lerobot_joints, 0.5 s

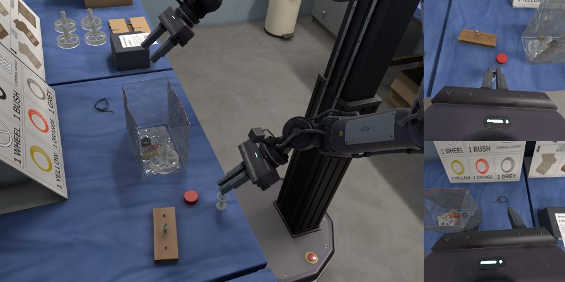R joints 63 61 -132 122 42 -51 -109, 422 -199 186, 76 6 -65, 8 -100 0, 60. L joints 31 54 -117 104 52 -39 -118, 349 203 68, 73 -8 -68, -11 -99 0, 8. Torso joints 916. Base. Camera 613 687 748, -29 -65 -70, -94 34 8
{"right_j1.pos": 63.1, "right_j2.pos": 60.8, "right_j3.pos": -132.0, "right_j4.pos": 121.9, "right_j5.pos": 42.0, "right_j6.pos": -51.4, "right_j7.pos": -109.0, "right_grip.pos": 54, "left_j1.pos": 31.4, "left_j2.pos": 53.8, "left_j3.pos": -117.0, "left_j4.pos": 104.1, "left_j5.pos": 52.5, "left_j6.pos": -39.3, "left_j7.pos": -117.8, "left_grip.pos": 7, "t1.pos": 916.1, "forward.pos": 0.0, "left.pos": 0.0, "turn_left.pos": 0.0}

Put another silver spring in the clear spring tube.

{"right_j1.pos": 63.1, "right_j2.pos": 60.8, "right_j3.pos": -132.0, "right_j4.pos": 121.9, "right_j5.pos": 42.0, "right_j6.pos": -51.4, "right_j7.pos": -109.1, "right_grip.pos": 54, "left_j1.pos": 31.0, "left_j2.pos": 52.3, "left_j3.pos": -116.2, "left_j4.pos": 100.4, "left_j5.pos": 50.3, "left_j6.pos": -38.3, "left_j7.pos": -115.1, "left_grip.pos": 18, "t1.pos": 916.1, "forward.pos": 0.2, "left.pos": 0.1, "turn_left.pos": 0.0}
